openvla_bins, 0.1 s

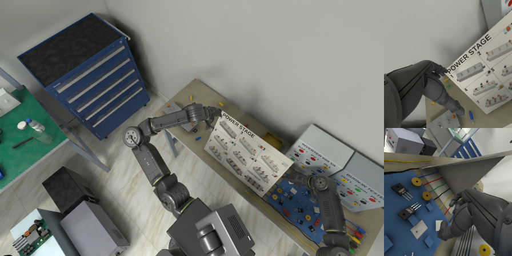R 522 288 1120, 12 38 92, -86 -42 28, 24, tips 13 14 91, 14 64 91, 5 37 62, -9 33 55, -18 33 50. L 105 -31 1029, 6 47 88, -69 66 -30, 81, tips 13 10 103, 18 -89 104, 3 -90 105, -11 -90 102, -24 -88 86. Base. Camera 1211, -7 -47 -88

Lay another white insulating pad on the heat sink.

130 126 130 128 128 128 74 128 128 128 128 128 128 128 128 128 128 128 128 128 128 128 128 128 128 128 128 128 255 128 128 128 128 128 128 128 128 128 128 128 128 128 128 128 128 128 128
